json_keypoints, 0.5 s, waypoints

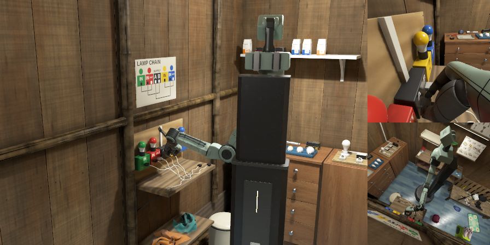R 273 639 126, 17 59 -79, 94 -34 -6, 7, tips 17 37 148, 21 74 150, 8 53 76, -13 52 67. Base. Camera -1783 -185 843, 92 32 -22, 32 -95 0
{"arm": {"points": [253.4, 567.2, 220.8, 260.7, 643.2, 127.2, 286.2, 633.9, 125.5], "thumb": [17.3, 37.4, 148.4], "index": [20.8, 73.9, 150.5], "middle": [8.3, 53.5, 75.7], "ring": [-13.4, 51.7, 67.3]}, "base": [0.0, 0.0, 0.000]}

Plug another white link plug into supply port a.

{"arm": {"points": [252.6, 565.8, 221.1, 258.5, 642.4, 127.6, 287.0, 631.9, 125.8], "thumb": [17.2, 34.3, 148.5], "index": [20.9, 76.9, 150.7], "middle": [8.3, 53.5, 75.6], "ring": [-13.4, 51.0, 67.7]}, "base": [-0.1, 0.0, 0.000]}
